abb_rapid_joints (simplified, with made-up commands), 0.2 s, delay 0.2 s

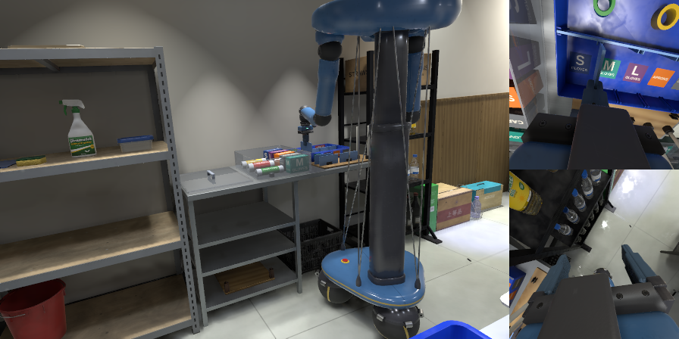R joints 30 1 128 0 -103 0, 433 -420 1055, 37 -21 -91, -50 -87 0, 94. L joints 4 15 88 0 -102 15, 525 250 920, 0 0 -100, 33 -94 0, 3. Torso joints 788. Base. Camera -1512 728 1234, 97 -5 -22, -7 -99 -7
T_ROB_R: MoveAbsJ [30.1,0.6,127.6,0.1,-103.1,-0.2], v10, fine, tool0;
T_ROB_R: g_MoveTo 94.0;
T_ROB_L: MoveAbsJ [4.3,14.8,87.7,-0.2,-102.5,14.9], v10, fine, tool0;
T_ROB_L: g_MoveTo 2.7;
Set_torso [788.2];
Set_base [0.0,0.0,0.0];

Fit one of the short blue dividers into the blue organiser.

T_ROB_L: MoveAbsJ [4.3,14.7,86.3,-0.2,-100.9,14.9], v30, fine, tool0;
T_ROB_L: g_MoveTo 0.3;
Set_base [-0.1,0.0,0.0];
